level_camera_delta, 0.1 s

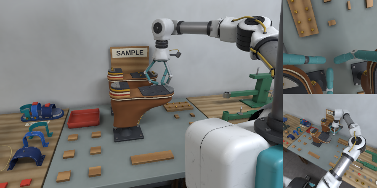R 96 321 861, 1 100 0, -51 0 -86, 19, tips 0 -16 168, 14 8 167, -14 8 167. Base. Camera 485, 0 38 93, 100 0 0

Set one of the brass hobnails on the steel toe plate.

R547533536500479500501t500500500i500500500m500500500 B500500500
